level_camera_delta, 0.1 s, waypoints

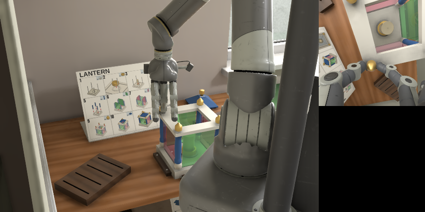R 9 591 1213, 0 100 0, 4 0 -100, 22, tips 0 -24 176, 30 124 157, 0 21 178, -30 124 157. Base. Camera 793, 0 44 90, 100 1 0

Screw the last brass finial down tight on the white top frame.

R499499500500550500485t500501500i500499501m500498499r500500500 B500500500
